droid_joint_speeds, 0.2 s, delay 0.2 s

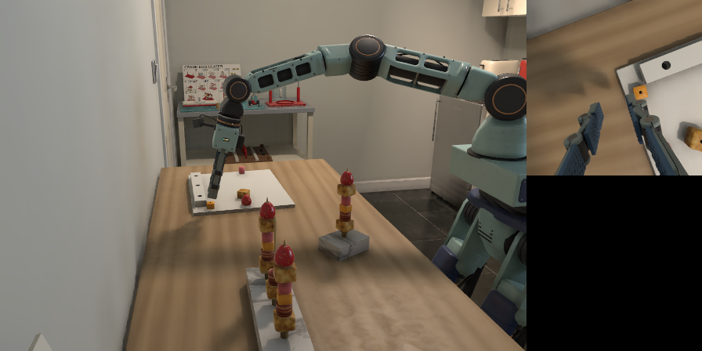R joints 32 72 49 48 -50 60 8, 756 -169 89, 25 -1 -97, -6 -100 0, 36. Torso joints 406. Base. Camera 793 1010 504, -14 -94 -31, -99 15 -1

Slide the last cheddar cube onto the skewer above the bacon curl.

[-0.02, 0.06, -0.05, -0.16, 0.08, 0.03, -0.14, 0.74, 0.005, 0.000, 0.000, 0.00]
